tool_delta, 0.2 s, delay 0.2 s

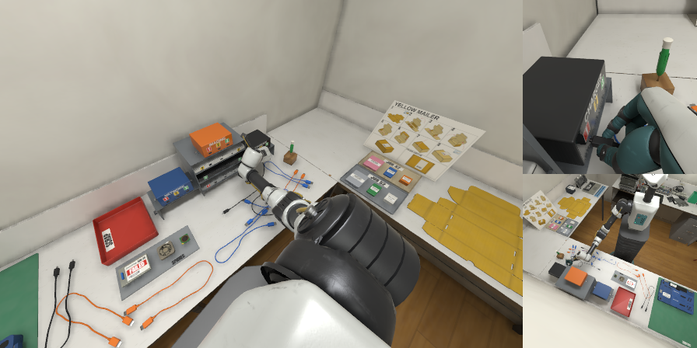R -24 647 716, -34 78 52, 84 0 54, 0, tips 15 37 124, 16 57 125, 6 45 64, -10 43 57, -22 42 52. Base. Head -50 48. Camera 748, 0 75 67, 100 0 0

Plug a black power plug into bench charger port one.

R509495507491508511500t509542475i510459472m500500499r500501499l500500499 B500500500 E501500
